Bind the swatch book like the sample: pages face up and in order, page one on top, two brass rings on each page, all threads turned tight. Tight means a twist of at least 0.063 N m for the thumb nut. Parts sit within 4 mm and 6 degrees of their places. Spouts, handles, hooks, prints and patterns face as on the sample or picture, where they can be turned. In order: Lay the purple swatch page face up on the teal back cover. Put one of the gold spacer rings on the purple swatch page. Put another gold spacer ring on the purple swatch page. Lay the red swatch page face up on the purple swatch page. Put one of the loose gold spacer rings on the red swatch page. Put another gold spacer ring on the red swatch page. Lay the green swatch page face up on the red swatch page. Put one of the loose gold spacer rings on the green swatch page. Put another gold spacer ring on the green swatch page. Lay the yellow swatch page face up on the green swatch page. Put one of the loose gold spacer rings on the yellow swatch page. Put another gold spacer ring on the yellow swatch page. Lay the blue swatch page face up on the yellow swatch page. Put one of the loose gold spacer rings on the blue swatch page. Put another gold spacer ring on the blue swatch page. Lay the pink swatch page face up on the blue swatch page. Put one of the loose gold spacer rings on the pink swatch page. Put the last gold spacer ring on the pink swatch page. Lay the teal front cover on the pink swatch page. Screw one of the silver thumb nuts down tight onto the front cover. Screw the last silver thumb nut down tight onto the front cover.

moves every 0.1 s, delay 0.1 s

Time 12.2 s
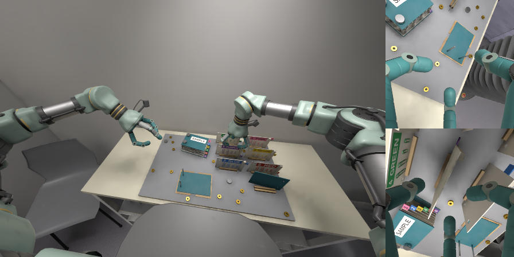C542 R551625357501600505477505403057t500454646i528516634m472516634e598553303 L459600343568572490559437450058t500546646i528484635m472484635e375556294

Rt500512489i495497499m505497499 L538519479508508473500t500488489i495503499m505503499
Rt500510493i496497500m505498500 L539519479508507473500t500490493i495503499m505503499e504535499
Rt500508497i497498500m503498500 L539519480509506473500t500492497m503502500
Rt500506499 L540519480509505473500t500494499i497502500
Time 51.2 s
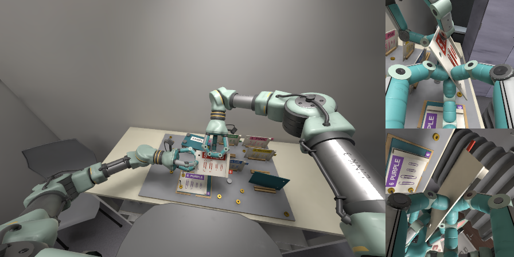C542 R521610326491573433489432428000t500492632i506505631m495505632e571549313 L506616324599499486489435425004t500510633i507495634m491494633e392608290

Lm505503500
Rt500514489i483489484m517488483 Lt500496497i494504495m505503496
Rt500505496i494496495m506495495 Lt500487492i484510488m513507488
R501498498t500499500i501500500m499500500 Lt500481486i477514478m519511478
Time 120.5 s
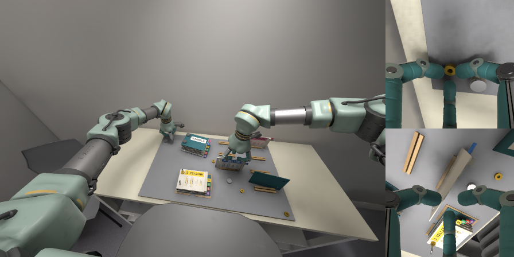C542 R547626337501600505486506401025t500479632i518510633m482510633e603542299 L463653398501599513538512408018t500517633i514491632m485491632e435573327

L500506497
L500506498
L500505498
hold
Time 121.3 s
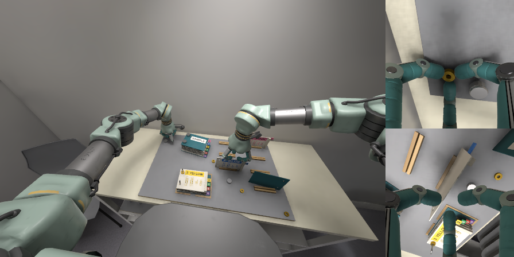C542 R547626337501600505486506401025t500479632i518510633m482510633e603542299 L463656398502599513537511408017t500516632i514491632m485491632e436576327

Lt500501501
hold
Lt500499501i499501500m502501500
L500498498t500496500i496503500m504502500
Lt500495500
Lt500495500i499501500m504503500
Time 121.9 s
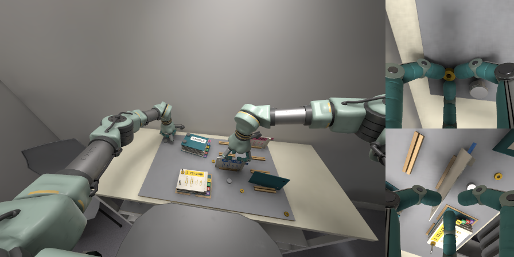C542 R547626337501600505486506401025t500479632i518510633m482510633e603542299 L463655398501599513537512408014t500515633i513493632m487492633e436575327

Lt500500499i499501499m502501499
Lt500498498i496502497m504503497
Lt500498497i494503496m505503496
L500498497t500498498i496502497m503502497
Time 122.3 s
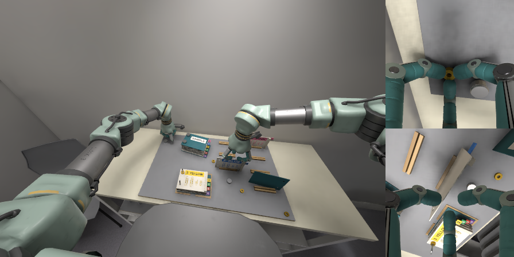C542 R547626337501600505486506401025t500479632i518510633m482510633e603542299 L463655398501599513537512408012t500514632i513493632m488493633e436575327

Li496502498
hold
hold
Lm504501498
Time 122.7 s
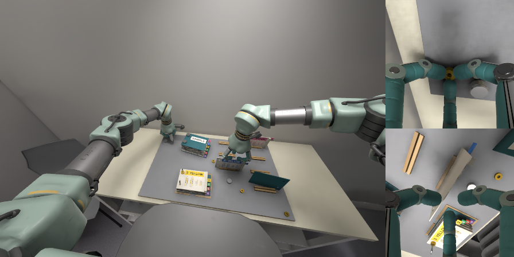C542 R547626337501600505486506401025t500479632i518510633m482510633e603542299 L463655398501599513537512408012t500514632i512493632m488493632e436575327

hold
L500492496
L501484493
L504475483i496503497
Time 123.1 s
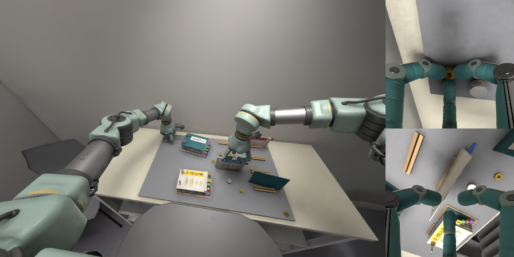C542 R547626337501600505486506401025t500479632i518510633m482510633e603542299 L463655397501599513537512408012t500514632i512493632m488493632e436575327

L508470470t500497499m504502498
L511470455i495503497
L514473443
L516477433t500497498m504502497
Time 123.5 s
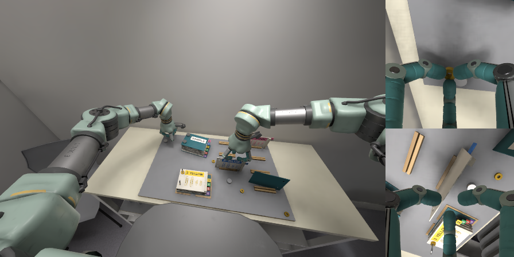C542 R547626337501600505486506401025t500479632i518510633m482510633e603542299 L465646389501599514537512408012t500514632i512493632m488493632e426568326

L519482428i495503496
L520486425500501500500
L520488424
L520489424
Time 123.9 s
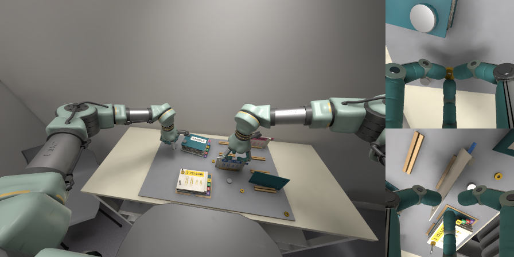C542 R547626337501600505486506401025t500479632i518510633m482510633e603542299 L470641370501599514537513408012t500514632i512493632m488493632e414562323

L520488424
L520488425
L520489425500500500500e505501502
L520489425e509504504
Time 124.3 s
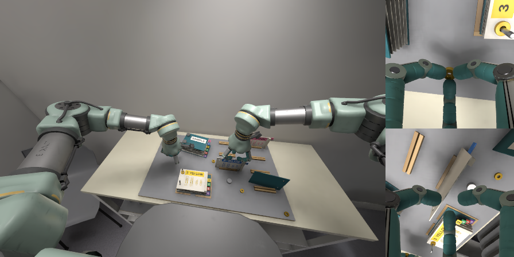C542 R547626337501600505486506401025t500479632i518510633m482510633e603542299 L477638344501599514537513408012t500514632i512493632m488493632e410560322

L520489426e516504507
L518490432
L514492446
L510493462
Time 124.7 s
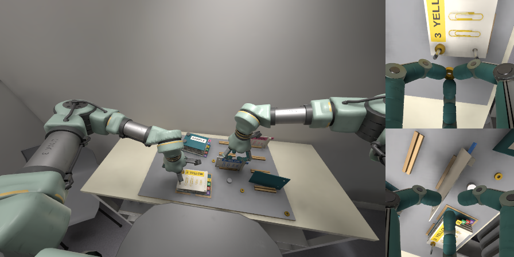C542 R547625337501600505486505401025t500479632i518510633m482510633e603541299 L483634322501599515537513408012t500514632i512493632m488493632e414559324

L506495478500500499500
hold
hold
hold
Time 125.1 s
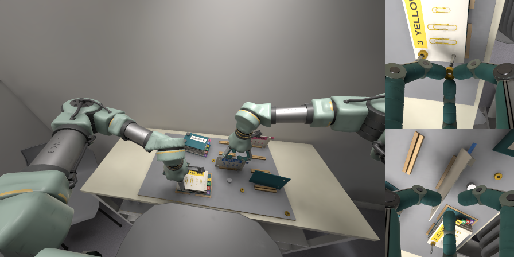C542 R547624337501600505486506401025t500479632i518510633m482510633e603541299 L485632315502599515537513408012t500514632i512493632m488493632e419559325

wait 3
L499499500
L499500501
hold
hold
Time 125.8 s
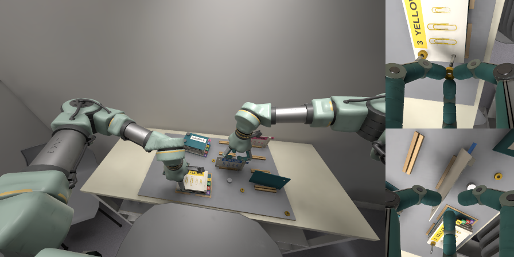C542 R547624337501600505486506401025t500479632i518510633m482510633e603541299 L485632315502599515537513408012t500514632i512493632m488493632e418559325

L500499499
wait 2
L500499499
L499502499
L499504499
L499506499
L499507499
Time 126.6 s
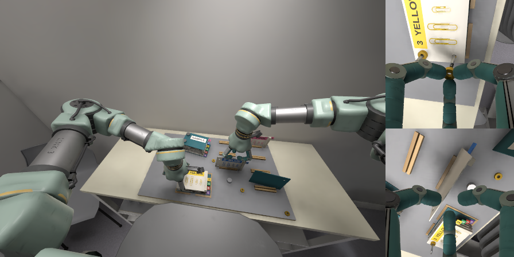C542 R547624337501600505486506401025t500479632i518510633m482510633e603541299 L485633315502599515537513408012t500514632i512493632m488493632e418560325

L499507499
L499507499i495504496m503502498
L500507499
L500507499
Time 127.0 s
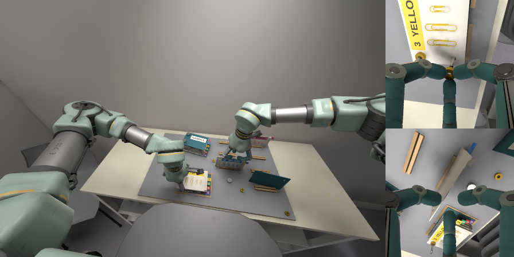C542 R547624337501600505486506401025t500479632i518510633m482510633e603541299 L485635315502599515537513408012t500514632i512493632m488493632e418561325

L500499499
hold
hold
hold
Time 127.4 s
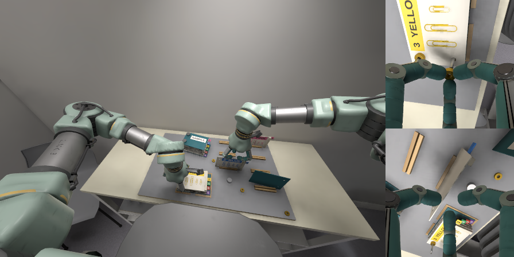C542 R547624338501600506486506401025t500479632i518510633m482510633e603541299 L485636316502599515537513408012t500514632i512493631m488493632e418562325

hold
hold
L500495499
L500491499
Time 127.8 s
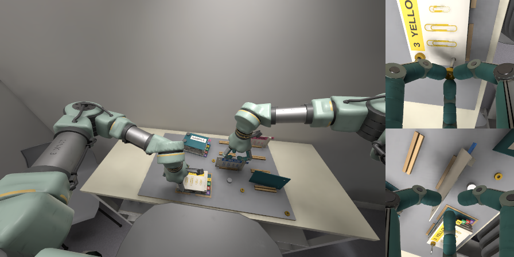C542 R547624337501600505486506401025t500479632i518510633m482510633e603541299 L485636316502599515537513408012t500514632i512494632m488493632e418562325

L500488499
L500487499
Li495502498m505503497
L500494499
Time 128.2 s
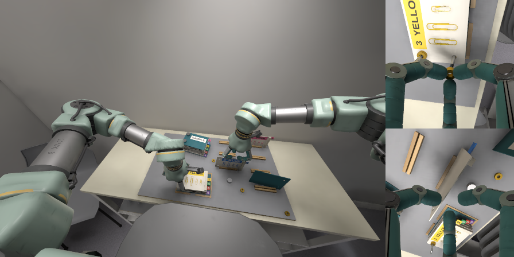C542 R547624337501600505486506401025t500479632i518510633m482510633e603541299 L485634316502599515537513408012t500514632i512494631m487493632e418560325

hold
hold
hold
hold
L500501499
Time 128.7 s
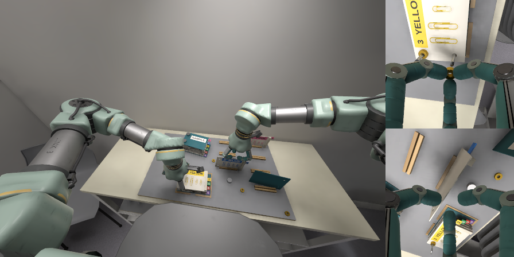C542 R547624337501600505486506401025t500479632i518510633m482510633e603541299 L485632316502599515537513408011t500514632i511494632m487493633e418559325

L500504499
L500506498
L500507498
L500507498
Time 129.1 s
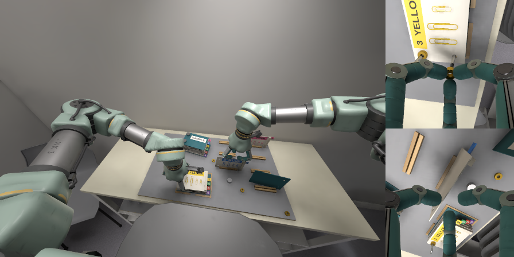C542 R547624337501600505486506401025t500479632i518510633m482510633e603541299 L485634316502599515537513408011t500514632i511494632m487493633e418560325

L500507499i495501497
L500507499
L500507499
L499507499
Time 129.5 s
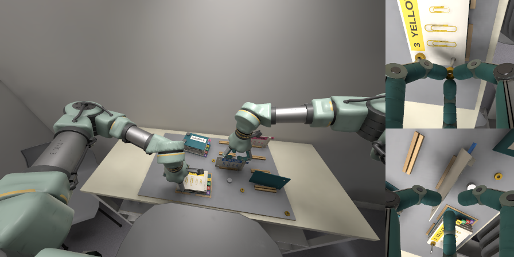C542 R547624337501600505486506401025t500479632i518510633m482510633e603541299 L485636315502599515537513408011t500514632i511493632m487493633e418561325

L499507499
L499507499
L500505499
L500503499
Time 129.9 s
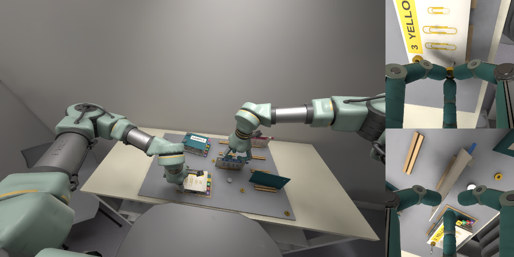C542 R547624337501600505486506401025t500479632i518510633m482510633e603541299 L485639315502599515537513408011t500514632i511493632m487493633e418563325

L500501499
hold
hold
R500500499
R500505498 L500501499t500492495i490505492m511507491
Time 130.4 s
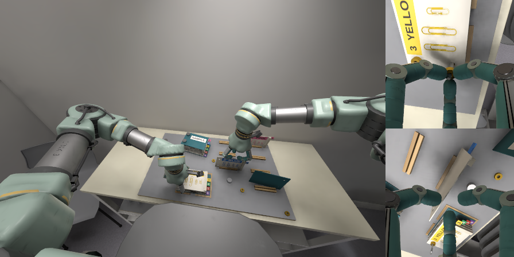C542 R547624337501600505486506401025t500479632i518510633m482510633e603541299 L485639315502599515537513408011t500514632i511493632m487493633e419564325

R500512498 L500505499t500486490i483510484m519511483
R500519499 L500510499t500482486i478513478m523514476
R500523500501499500500t500504501i496498500m504498500 L499514499
R500523501t500505501m505498500 L499514499
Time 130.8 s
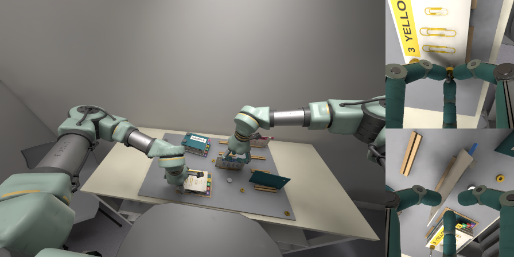C542 R547628337501600505486506401025t500479632i518510633m482510633e603543299 L485641316502599515537513408011t500513632i511493632m487493633e419565325

R500519501i496498500m505498500 L499512499t500486490i482510484m519511483
R500513500t500504500i495497500m505497500 Lt500495497i493504495m507504495
Rt500504500m505497500 L500502499t500501500i501500500m499500500
Rt500504500i496497500m505497500 L500498499500500499500t500503500i502499500m498499500
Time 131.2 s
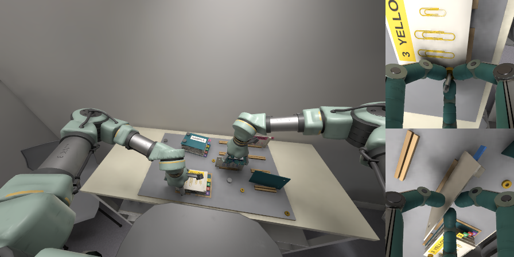C542 R547634338501600506487506401013t500485633i513507633m488507633e602548300 L485645315502599515537513408011t500513632i511493632m488493632e419568325

Rt500505500i495497500m505497500 L500494499499500497500t500504500i503499499m497498500
Rt500505500m505497500 L499489499498500492500t500504501i503498500m496498501
Rt500503500i495498500m505497500 L499486500497499487500i503498500
Rt500499499i495497499m500500499 L499483501495499481500m499499500
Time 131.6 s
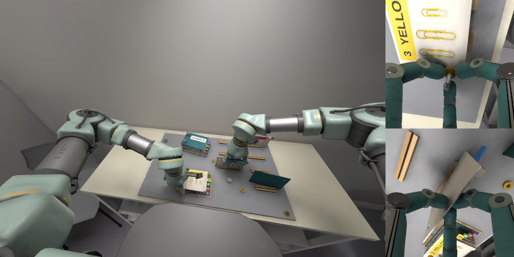C542 R547635338501600506487506401003t500490634i508505633m493505634e602548300 L485643315506599513538510408018t500517632i514492632m485491633e417568324

R500498499t500508494i490494492m510494491 L499482502494499478500t500503500i503498501m498499500
R500493499t500515488i483489482m518489481 L500482503494499475500m498499500
R499486498499500500500t500520484i478487474m524486473 L501482503494499475500
R495479496496500500500 L502482503493499474500
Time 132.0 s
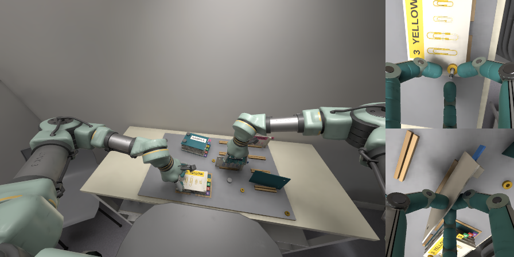C542 R548634338501600506487506401000t500491632i506504632m495504632e603548300 L486638316529595507539495408024t500520632i517490633m483490633e402570317

R489475494491500501500t500519485i478486475 L503482504493499474500i501500500e461508467
R482474492484500502500m522485475 L504483505493499474500
R476474491479501503500 L504483506493499475500
R473476490476500504500 L504484506493499475500
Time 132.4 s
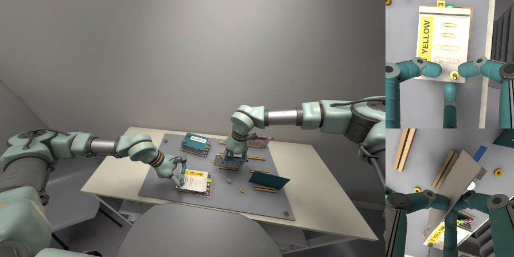C542 R544628336500600496486496401000t500491632i506505632m495505632e600545301 L488634317554584501536478410025t500521632i518490633m482490633e389574307

R472476489475500504500 L505484507493499475500
R471475488475500504500 L505484507493499474500
R471475488475500504500 L506484506493500474500
R471475487475500504500 L507484506492500474500
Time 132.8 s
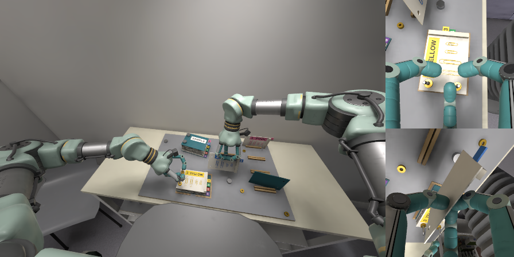C542 R536622332496595469487469406000t500491632i506505632m495505632e591544306 L490629319574567495528462412025t500521632i518490633m482490633e382577298

R472476487475500504500 L507484507492500475500
R472477488475500504500 L508484507492500475500
R473478488476500504500 L508484507492500475500
R478482490480500503500 L509485506492500474500
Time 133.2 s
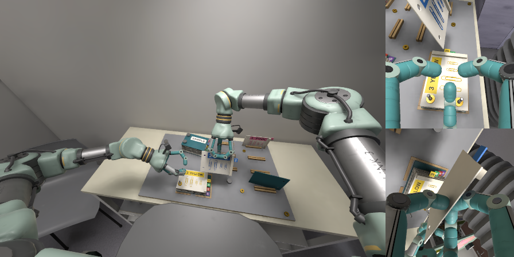C542 R527614328493583445488445418000t500491632i506505632m495505632e579544310 L492624322589544490516448416025t500521632i518490633m482490633e380584293

R484486492485501503500 L509485507492500474500
R491491494 L509485506492500475500
L509486506493501477500
L507488505494501481500
